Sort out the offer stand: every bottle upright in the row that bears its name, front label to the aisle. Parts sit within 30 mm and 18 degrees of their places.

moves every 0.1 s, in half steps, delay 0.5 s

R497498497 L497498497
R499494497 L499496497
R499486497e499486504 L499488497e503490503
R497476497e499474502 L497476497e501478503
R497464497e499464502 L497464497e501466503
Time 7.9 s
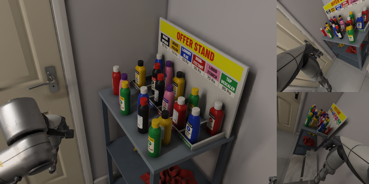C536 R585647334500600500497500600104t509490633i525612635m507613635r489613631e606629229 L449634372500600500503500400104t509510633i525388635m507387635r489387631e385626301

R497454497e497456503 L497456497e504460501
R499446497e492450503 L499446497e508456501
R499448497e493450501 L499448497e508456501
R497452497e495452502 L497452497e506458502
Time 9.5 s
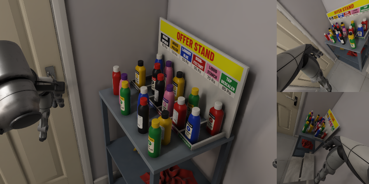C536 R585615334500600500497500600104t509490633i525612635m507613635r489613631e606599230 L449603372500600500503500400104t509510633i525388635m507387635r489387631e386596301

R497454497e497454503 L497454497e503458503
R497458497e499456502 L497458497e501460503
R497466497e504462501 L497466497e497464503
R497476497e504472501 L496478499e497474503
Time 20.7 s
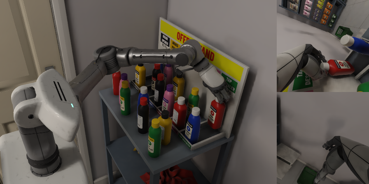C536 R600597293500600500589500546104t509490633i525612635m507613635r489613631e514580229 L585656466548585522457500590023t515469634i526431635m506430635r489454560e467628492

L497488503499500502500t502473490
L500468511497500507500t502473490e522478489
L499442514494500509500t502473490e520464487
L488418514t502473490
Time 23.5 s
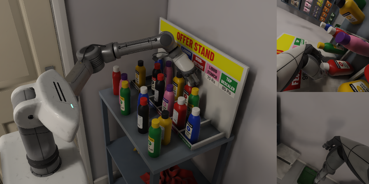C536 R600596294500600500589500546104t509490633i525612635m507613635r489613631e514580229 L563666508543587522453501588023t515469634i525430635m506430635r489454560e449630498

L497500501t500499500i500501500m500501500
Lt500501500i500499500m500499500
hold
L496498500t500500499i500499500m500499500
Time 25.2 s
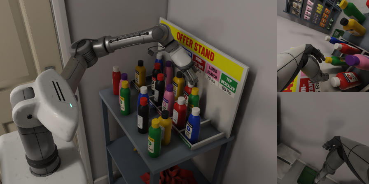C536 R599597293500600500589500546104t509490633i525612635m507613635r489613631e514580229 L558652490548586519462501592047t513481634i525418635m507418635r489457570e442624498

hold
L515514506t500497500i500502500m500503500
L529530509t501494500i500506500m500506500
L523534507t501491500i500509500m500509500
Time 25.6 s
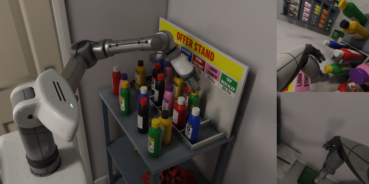C536 R600597294500600500589500546104t509490633i525612635m507613635r489613631e514580229 L559654484549585520463500593047t513481634i525418635m507418635r489456571e442625498

L507526503t502490500i500511500m500510500
L497516501t501491500i500510500m500510500
L494506498t501493500i500504500m500505500
L496504499t500497499m500502499
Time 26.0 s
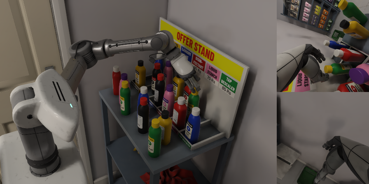C536 R599597293500600500589500546104t509490633i525612635m507613635r489613631e514580229 L561656485549585519464500593044t514480634i525419635m507419635r489456571e445627498

Lt501485496i499506498m500506497r500500497
L499504502t502475491i498512496m499511495
Lt502473490i498513495m499513494r500500497
Lt503472490i498515495m499515494r500500497
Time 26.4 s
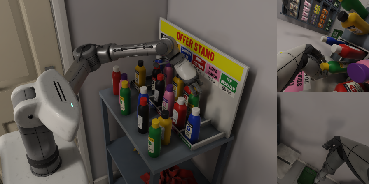C536 R599597294500600500589500546104t509490633i525612635m507613635r489613631e514580229 L563661485549585519464500593025t515471634i526430636m507429636r489456571e445629498

L496500499t502473490r500500497
L496492499t502473491r500500497
L497480501t502473490r500499497e505486498
L497454501t502472490r500499497
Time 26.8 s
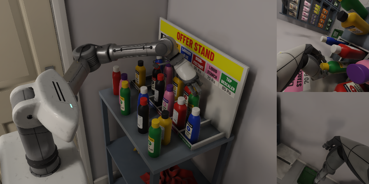C536 R600597293500600500589500546104t509490633i525612635m507613635r489613631e514580229 L563661485550585519464500593023t515469633i525431635m506429635r489456569e446629498

L496436499t502472490r500499497
L497450497t502472490r500499497
L497480497t502472490
Lt502472490r500499499
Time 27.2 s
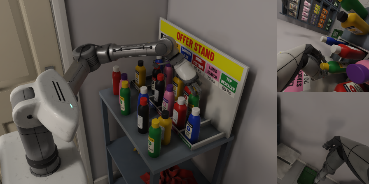C536 R600597294500600500589500546104t509490633i525612635m507613635r489613631e514580229 L563661485549585519464500593023t515469634i526431635m506430635r489456565e446628498

Lt502472490r500499499
Lt502472490
Lt502472490
L506494491t502472490
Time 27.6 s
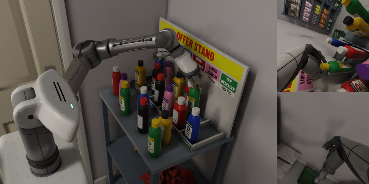C536 R599597293500600500589500546104t509490633i525612635m507613635r489613631e514580229 L563652485549585519464500593023t515469634i526431635m506430635r489455561e446625498

L523492481497502503500t502472490
L544490459496504505500t502472490
L564488431499504504500t501472490
L573496419500504500500t501472490e581498476
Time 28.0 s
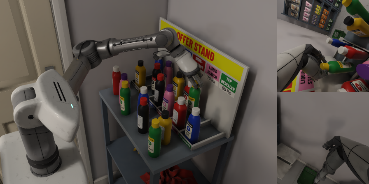C536 R600597294500600500589500546104t509490633i525612635m507613635r489613631e514580229 L563652485549585519463500593023t515469634i526431635m506430635r489454560e446625498

L572514423501506498500t501472490
L556532447t501472490
L535542473t501472490m500514494
L515542495499502497500t501472490
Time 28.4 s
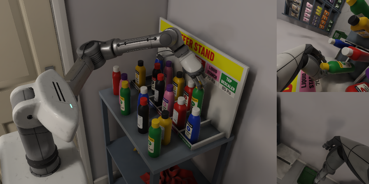C536 R599597294500600500589500546104t509490633i525612635m507613635r489613631e514580229 L570651480547586517465501594022t515469634i526431635m506430635r489454560e457625495

L502530501t501472490
L496516500t501472490
Lt501472490
Lt501472490
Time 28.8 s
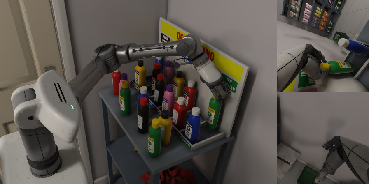C536 R600597293500600500589500546104t509490633i525612635m507613635r489613631e514580229 L584656465548586515468501595022t515469634i526431635m506430635r489454560e470628491

Lt501472490
L499500502t501472490
Lt500486496i499507498m500507497
Lt500501500i500501500m500501500
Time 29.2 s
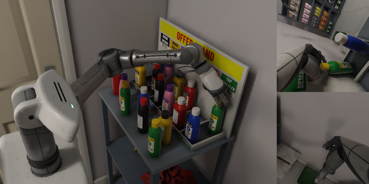C536 R600597294500600500589500546104t509490633i525612635m507613635r489613631e514580229 L585661465549586515469502595022t515469634i526431635m506430635r489454560e470631491

L496498500i500499500m500499500
hold
L496496500t500499500i500499500m500499500
L492490499t500501500i500499500m500499500
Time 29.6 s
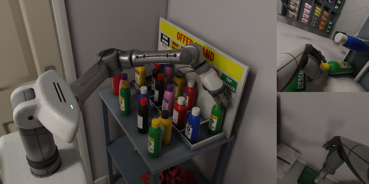C536 R600597293500600500589500546104t509490633i525612635m507613635r489613631e514580229 L585661465549586515469501595023t515469634i526431635m506430635r489454560e470631491

L477476497t499504500i500495500m500495500r500500501
L458462498t499508500i500490500m500491500r500502505
L434458510501498498500t499508500i500490500m500491500r500503507e445472519
L408464530r500503507
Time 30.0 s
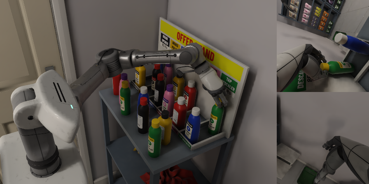C536 R600597293500600500589500546104t509490633i525612635m507613635r489613631e514580229 L585661465549586515469501595027t515472634i526429635m506428635r489454560e470631491

L392476549500496500500r500501506
L390488559500494500500r500500504
L392496565502494501500
L392502565502494501500r500500501e393478505
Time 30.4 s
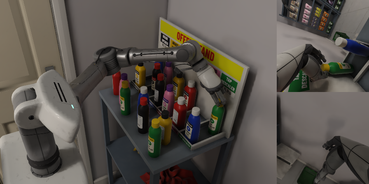C536 R600597293500600500589500546104t509490633i525612635m507613635r489613631e514580229 L579656465549586515469501595039t514477634i526422635m506421635r489455563e462627494

L398508562r500500501
L403514558500496500500
L421518548500496500500
L445518534
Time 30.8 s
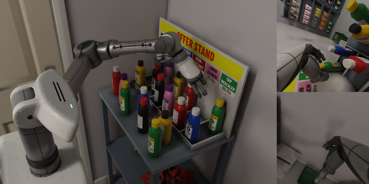C536 R599597294500600500589500546104t509490633i525612635m507613635r489613631e514580229 L558652476550585518465501594047t513481634i526418635m506417636r489457570e439624498

L471512519
hold
L496500500
hold
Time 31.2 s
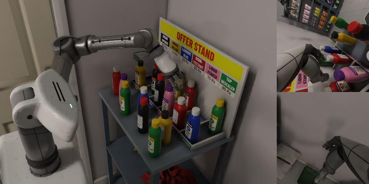C536 R599597293500600500589500546104t509490633i525612635m507613635r489613631e514580229 L537654489549585520462500592047t513481634i526418635m506417636r489457571e418619497

hold
L514514508t500497500i500503500m500504500
L528530516t501493500i500507500m500507500
L523534513t502491500i500510500m500510500
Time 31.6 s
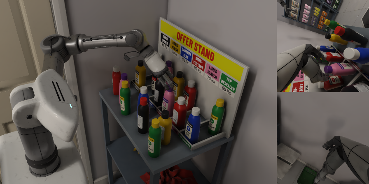C536 R600597294500600500589500546104t509490633i525612635m507613635r489613631e514580229 L532656492549585520462500592047t513481634i526418635m506417636r489457571e414619496

L507526505t502489500i500511500m500511500
L498514499t502490501i500505500m500505500
L495506496t501496501i500505500m500498500
L496504499t500493498i499505499m500505498r500500499
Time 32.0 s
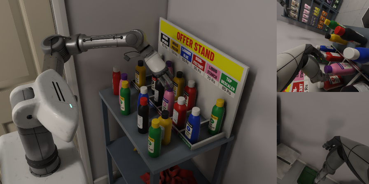C536 R599597293500600500589500546104t509490633i525612635m507613635r489613631e514580229 L534658493549585520462500592044t514479634i526420635m506419636r489457571e418621497

Lt501483493i498511496m500512495r500500497
Lt502474490i497515495m500517494
Lt502473490m500514495r500500497
Lt503472490i498514496m499514495r500500497
